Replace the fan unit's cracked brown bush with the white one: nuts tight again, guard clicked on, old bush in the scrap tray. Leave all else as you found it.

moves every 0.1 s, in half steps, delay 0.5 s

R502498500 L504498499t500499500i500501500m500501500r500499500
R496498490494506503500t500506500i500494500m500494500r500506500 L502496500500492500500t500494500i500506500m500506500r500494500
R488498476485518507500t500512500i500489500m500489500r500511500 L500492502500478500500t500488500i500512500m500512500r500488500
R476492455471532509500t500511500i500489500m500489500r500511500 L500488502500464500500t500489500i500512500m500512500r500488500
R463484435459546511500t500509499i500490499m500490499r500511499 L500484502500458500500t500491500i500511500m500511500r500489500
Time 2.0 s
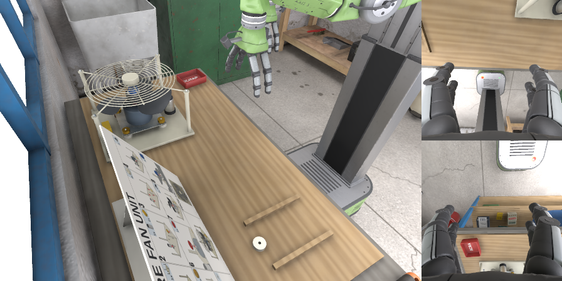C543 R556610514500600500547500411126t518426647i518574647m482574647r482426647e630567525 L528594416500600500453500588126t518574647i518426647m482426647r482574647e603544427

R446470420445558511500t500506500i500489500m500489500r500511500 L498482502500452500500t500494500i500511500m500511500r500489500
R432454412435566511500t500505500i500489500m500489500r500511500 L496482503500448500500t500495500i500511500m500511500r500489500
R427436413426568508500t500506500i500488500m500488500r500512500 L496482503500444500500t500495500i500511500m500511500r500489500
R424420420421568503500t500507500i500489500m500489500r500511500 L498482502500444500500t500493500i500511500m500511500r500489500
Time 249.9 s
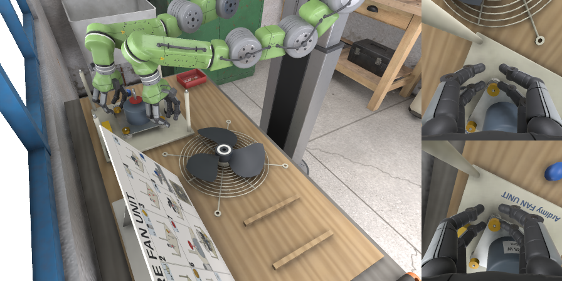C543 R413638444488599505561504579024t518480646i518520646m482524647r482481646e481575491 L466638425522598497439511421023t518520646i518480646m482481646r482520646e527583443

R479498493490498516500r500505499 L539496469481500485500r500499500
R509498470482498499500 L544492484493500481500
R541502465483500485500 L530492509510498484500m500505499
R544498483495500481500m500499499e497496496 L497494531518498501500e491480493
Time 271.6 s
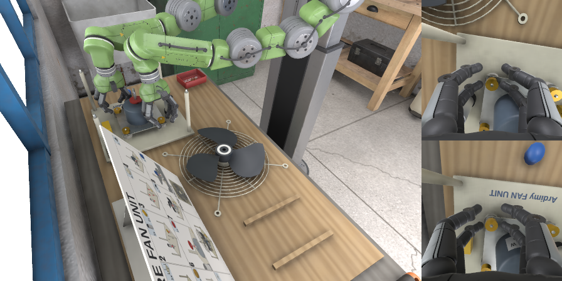C543 R415639446490599514583500556032t518476647i518524647m482524647r482476646e480573488 L461639425514598490417506444032t518524647i518476647m482476647r482524647e528584446

R519484568492446487500 L518492416499468506500
R519486564492450487500 L520494401497462509500
R515488550494460491500 L522494401497460509500
R509494529497476494500 L528494404497460509500
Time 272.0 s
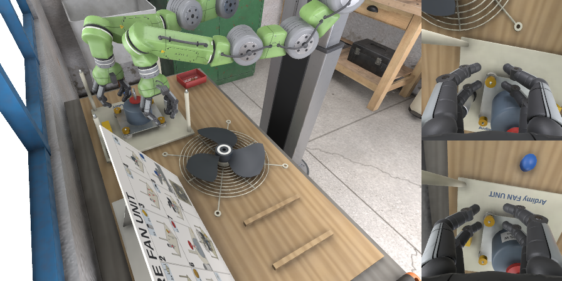C543 R416632449491599512578500562040t518472647i518528647m482528647r482473647e481572490 L462633422514599490419505441041t518529647i518472647m482472647r482528647e528582445

L536494415499462508500
L555494438499462506500
L573492461499460506500
L591494485499460506500
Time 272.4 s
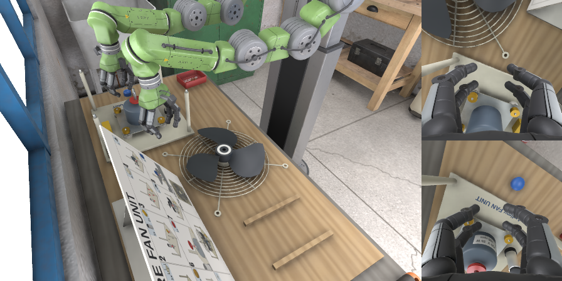C543 R419629461496600504553499585040t518472647i518528647m482528647r482472646e485577501 L465632405511599492436501423051t518534647i518466647m482467647r482534647e530582437

R505496503 L603494497499460506500
L608494502501460504500
L604494501503462504500
L587496502502468502500
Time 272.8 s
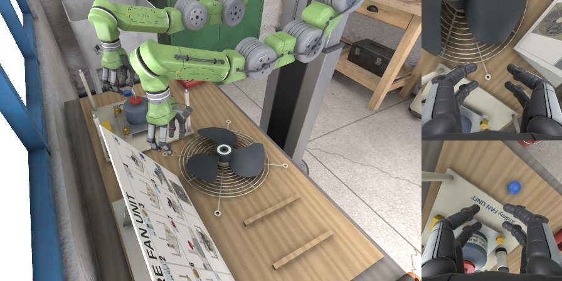C543 R419629463498600503546499589040t518472647i518528647m482528647r482472646e485578504 L473631389508600494460498408051t518534647i518466647m482466647r482534647e535584428

L565496501502476502500
L535496502502486500500
L512498502
L502500502500500498500
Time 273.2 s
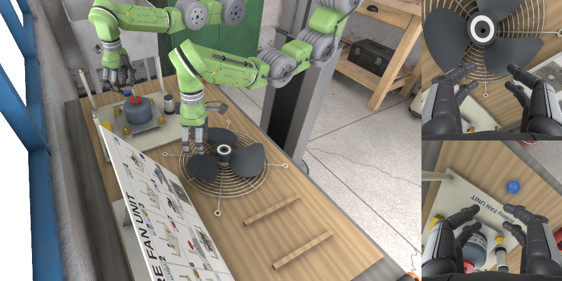C543 R420629464498600503547499588040t518472647i518528647m482528647r482472646e485578504 L494630387504600496488496401051t518534647i518466647m482466647r482534647e551592430

hold
hold
hold
hold
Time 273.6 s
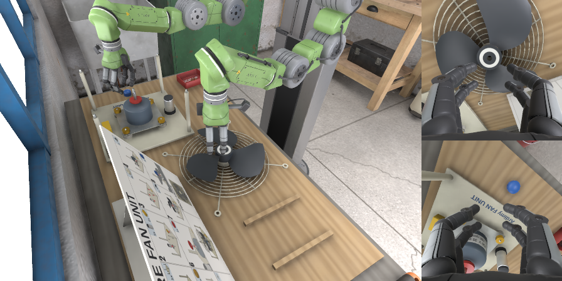C543 R420629463497600503547499588040t518472647i518528647m482528647r482472646e485578504 L505629387503600498504497400051t518534647i518466647m482466647r482534647e561594433

hold
R500500500
hold
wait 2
R502496502 L502496502
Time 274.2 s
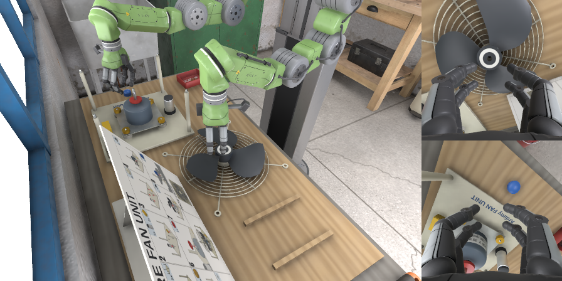C543 R420629463497600503547499588040t518472647i518528647m482528647r482472646e485578504 L505629387503600497504497400051t518534647i518466647m482466647r482534647e561594433

R502488502e497488496 L502490502e498488498
R502474502e497474496 L502476502e498474498
R502458502e497460496 L502458502e498460498
R503448504e497450496 L502448502e495452497
R502440502e495444497 L502440502e495444497
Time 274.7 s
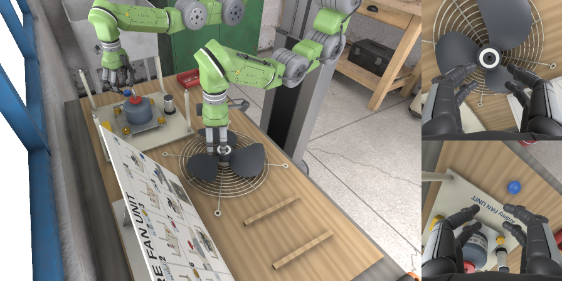C543 R419629463497600503547499588040t518472647i518528647m482528647r482472646e485578504 L505629387503600497503497400051t518534647i518466647m482466647r482534647e561594433

R502444502e495446497 L502442502e495446497
R502448502e497450496 L502448502e498450498
R502454502e497452496 L502454502e498454498
R502458502e497456496 L502458502e498458498
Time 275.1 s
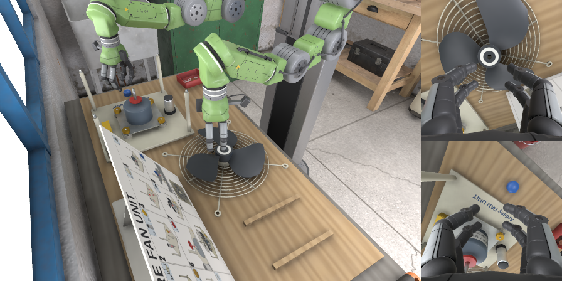C543 R419624463497600503547499588040t518472647i518528647m482528647r482472646e485573504 L505624387503600497503497400051t518534647i518466647m482466647r482534647e561589433

R502468502e498462498 L502468502e498468498
R502484502e498478498 L502484502e498484498
Re497492496
hold
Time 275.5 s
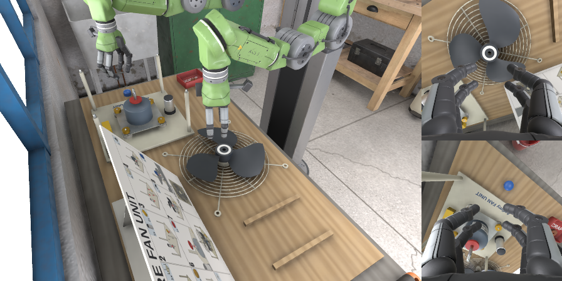C543 R419613463497600503547499588040t518472647i518528647m482528647r482472646e485562504 L505613387503600497503497400051t518534647i518466647m482466647r482534647e561577433

hold
R502496502
hold
B499492500
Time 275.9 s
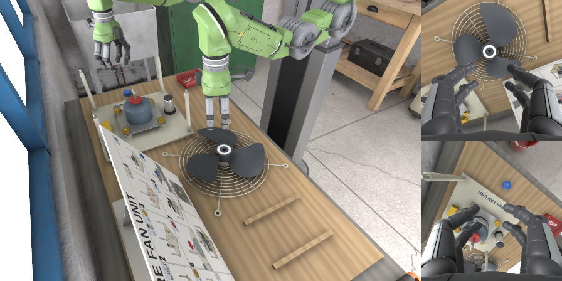C543 R419606463497600503547499588040t518472647i518528647m482528647r482472646e485554504 L505606387503600497503497400051t518534647i518466647m482466647r482534647e561571433

B498479501
B498466501
B497461501
B497466500
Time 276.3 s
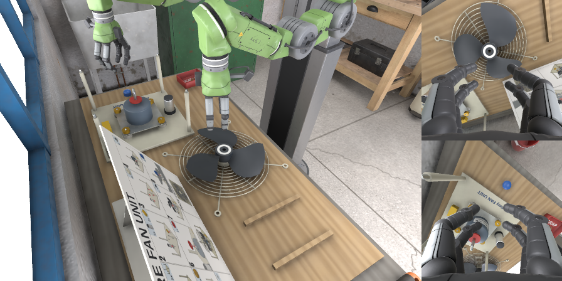C543 R419607463497600503547499588040t518472647i518528647m482528647r482472646e485554504 L505607387503600497503497400051t518534647i518466647m482466647r482534647e561571433

B498481500
hold
hold
hold
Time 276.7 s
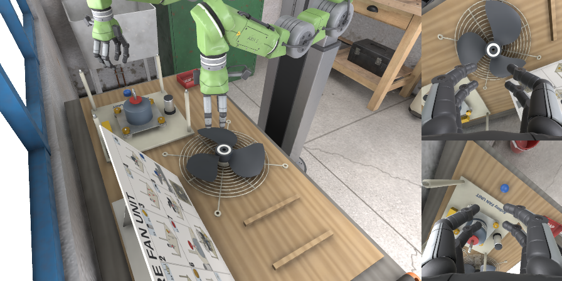C543 R417606468497600503546498589040t518472647i518528647m482528647r482472646e481554510 L503607392503600498504498400051t518534647i518466647m482466647r482534647e558571439

hold
hold
hold
hold
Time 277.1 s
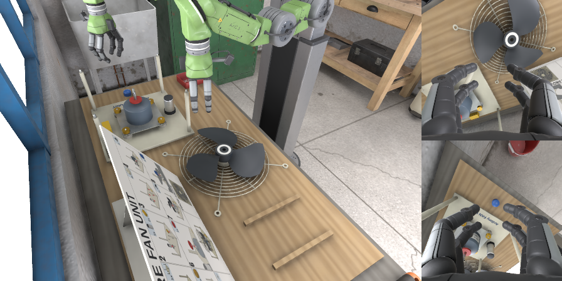C543 R409607481498600502547500588040t518472647i518528647m482528647r482472646e477554518 L495606405504600496503496400051t518534647i518466647m482466647r482534647e553571447

hold
L505500495
hold
R504506501500498500500 L509506494500498500500
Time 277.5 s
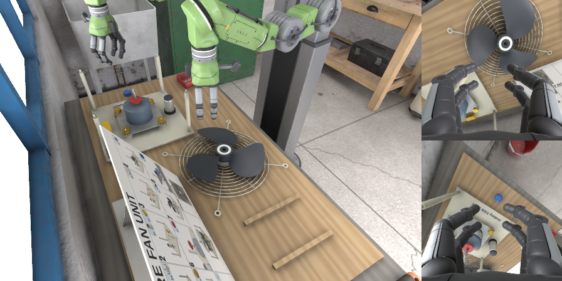C543 R412606475497600503546498589040t518472647i518528647m482528647r482472646e477554517 L499607399503600498504498400051t518534647i518466647m482466647r482534647e554571447

R504532510500494500500 L520524486500488502500
R505562515498490498500 L534546476501478504500e521528492
R507590519497486496500e501528506 L548566461503470504500e531532493
R509602519497482496500e501512506 L553574455503466504500e531536489
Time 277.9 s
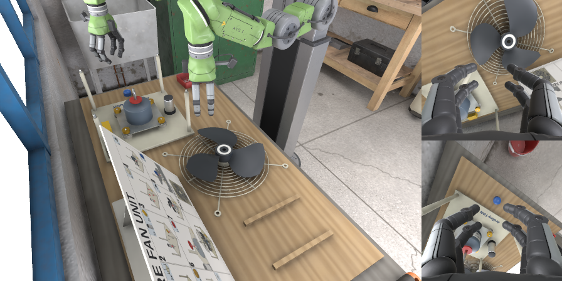C543 R411607478498600503546499589040t518472647i518528647m482528647r482472646e477554518 L497606402503600497504497400051t518534647i518466647m482466647r482534647e553571447

R511596514498484498500 L551570455503468504500
R508580513496488501500 L542560462501474504500
R506562509498492500500 L527546477498482502500
R503546506 L515534491
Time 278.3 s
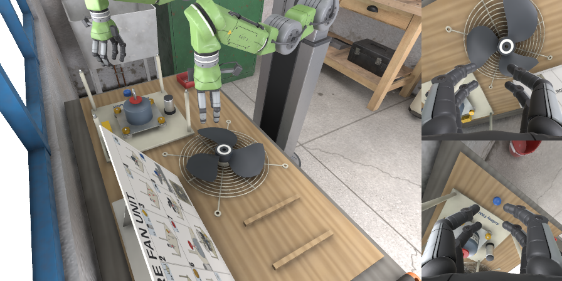C543 R411613478498600502543499590040t518472647i518528647m482528647r482472646e478558519 L501612398503600498512498401051t518534647i518466647m482466647r482534647e556574446

R500522502 L506518499500498500500
R500506502
L500498502
hold
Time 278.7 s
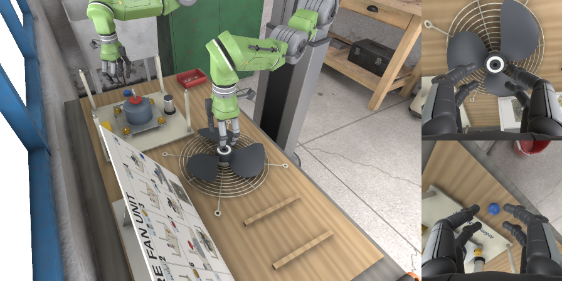C543 R413633481500600501533499595040t518472647i518528647m482528647r482472646e479563521 L511626389500600501534501406051t518534647i518466647m482466647r482534647e562582444

hold
hold
L501498504
R500498502 L499498504
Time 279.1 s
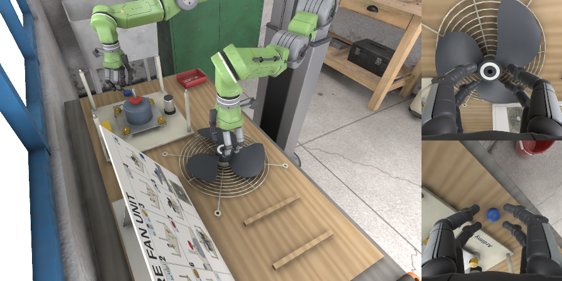C543 R413639482500600501531499595040t518472647i518528647m482528647r482472646e478566521 L512631388500600501537501407051t518534647i518466647m482466647r482534647e563585444

hold
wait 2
R501516506 L500512502500494500500
R500532510 L500526502500490500500
R499536508 L501530504
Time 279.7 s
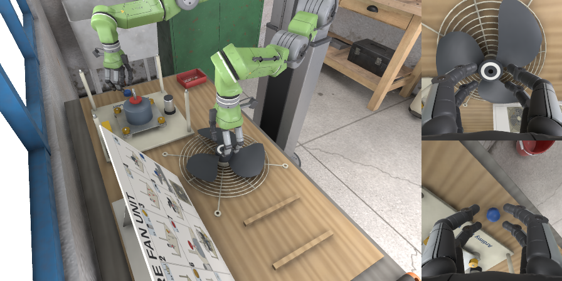C543 R413639482500600501531500595040t518472647i518528647m482528647r482472646e478566521 L512631388500600501537501407051t518534647i518466647m482466647r482534647e563585444

R499526504t500503500i500496500m500497500r500503500 L500524502498496500500t500497500i500503500m500503500r500497500
R501514504t500505500i500494500m500495500r500505500 L500514502t500494500i500506500m500506500r500495500
R502504502t500505500m500495500 L502506502r500495500
R502500502t500505500i500495500m500495500r500505500 Lt500494500i500506500m500506500r500494500
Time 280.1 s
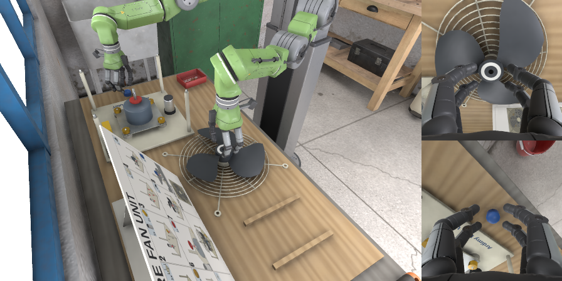C543 R413642482500600501531499595040t518472647i518528647m482528647r482472646e478566521 L512633388500600501540501408051t518534647i518466647m482466647r482534647e562585444

Rt500503499i500494498m500495499r500505499 Lt500495500i500505500m500505500r500494500
Rt500512496i500482493m500482494r500517494 Lt500496499i500505499m500506499r500495499
Rt500519492i500472487m500471487r500528487 Lt500487496i500519494m500518494r500483494
Rt500517492i500475488m500471486r500529487 Lt500479492i500531487m500530487r500471488
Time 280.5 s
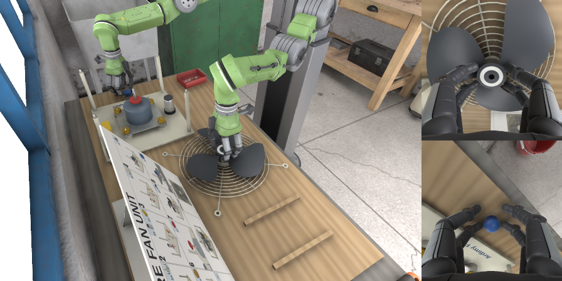C543 R412647483500600501531499595033t518476647i518524647m482525647r482475646e477568522 L512638388500600500542500409044t518530647i518470647m482470647r482531647e563588445

R502494502t500491504i500513506m500500501r500500501 L502494502t500481492i500529488m500527488r500473489
R502488502 L502490502t500482493i500526490m500524491r500476491
R502484502r500501501 L500482502t500483494i500525491m500522492
R502476502 L500474502m500523492r500475491
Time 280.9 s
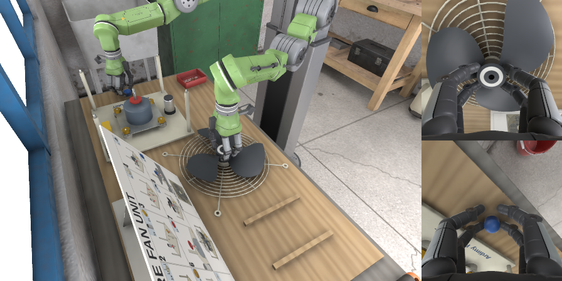C543 R412647483500600501531500595011t518485644i518512643m482520646r482479646e477568522 L512638388500600500542500409037t518526647i518473647m482474647r482526647e563588445

R503468504r500503500 L502468502t500482493i500526490m500524491
R503462504m500497500 L502462502
R502464502r500503500 L502462502
R502476500m500496499r500504500 L500474502
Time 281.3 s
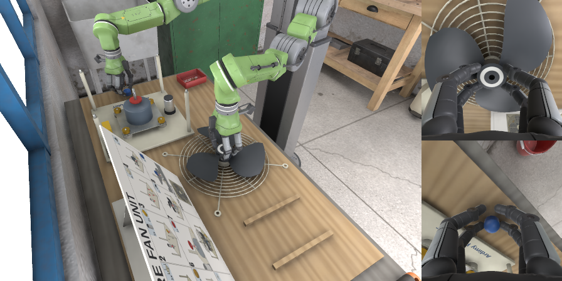C543 R412646483500600501531500595018t518482646i518515646m482522647r482478647e477568522 L512637388500600500542500409034t519525646i518475646m482476646r482525646e563588445

R502490502r500504499 Li500527490r500474490
hold
Rr500505499
Rm500495498r500505498
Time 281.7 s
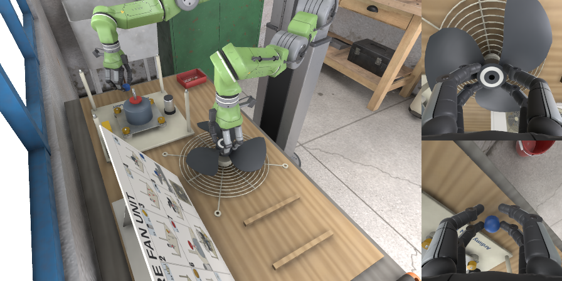C543 R412639483500600500531500595024t518480647i518519647m482522648r482478647e478567522 L512630388500600500542500409034t519525646i518474646m482476646r482525646e563585445

L502492502
L502462502
Rm500495498r500505498 L502426502
L500396500
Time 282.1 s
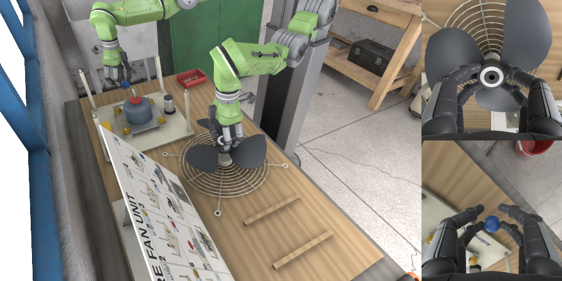C543 R412637483500600501531500595024t518480647i518519647m482522647r482479648e478565522 L512628388500600500542500409034t519525646i518474646m482476646r482525646e562584444

Rm500494498r500506498 L496382503
L482386513
L464404528
L438436543
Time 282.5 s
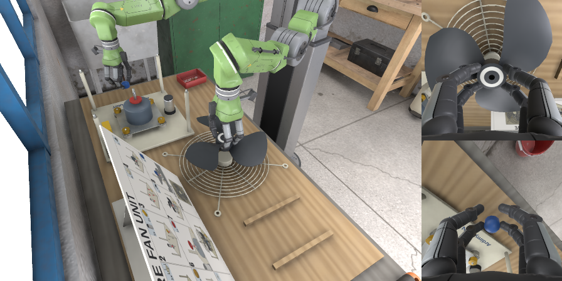C543 R412637483500600501531499595024t518480647i518519647m482521647r482479647e478565522 L512624388500600500542500409034t519525646i518474646m482476646r482525646e562583444

Rm500493499 L414466557
L398488568
Rr500507499 L393496573500500500500
L391498573500500500500
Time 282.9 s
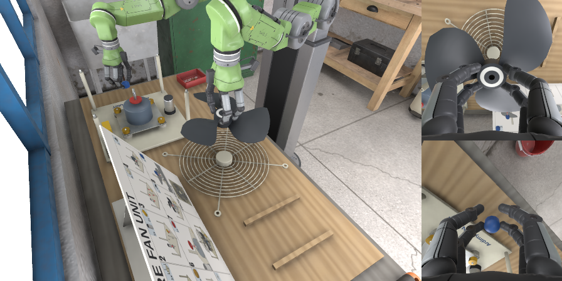C543 R412637483500600501531499595024t518480647i518519647m482521646r482479647e478565522 L509601390500600500542500409034t519525646i518475646m482476646r482525646e560568443

Rm500492498r500507498 L389496573500500500500
L389496573
L389498575
L389498575498500502500
